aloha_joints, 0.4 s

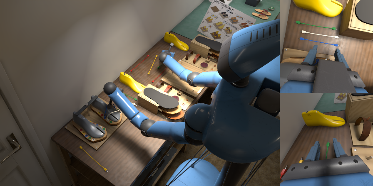R joints 19 42 47 -57 -61 -105, 688 -593 873, 22 -84 -49, -97 -24 -3, 44. L joints -7 43 71 29 -106 -73, 664 43 923, 3 -47 -88, -100 -2 -3, 60. Torso joints 602. Base. Camera -118 911 2285, 39 -54 -75, -80 -60 0
[-0.117, 0.750, 1.233, 0.499, -1.848, -1.273, 0.63, 0.326, 0.739, 0.818, -0.987, -1.059, -1.838, 0.46, 0.602, 0.000, 0.000, 0.000]

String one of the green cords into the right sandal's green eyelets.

[-0.121, 0.772, 1.175, 0.511, -1.830, -1.260, 0.63, 0.342, 0.772, 0.734, -1.012, -1.007, -1.830, 0.46, 0.602, 0.000, 0.000, 0.000]
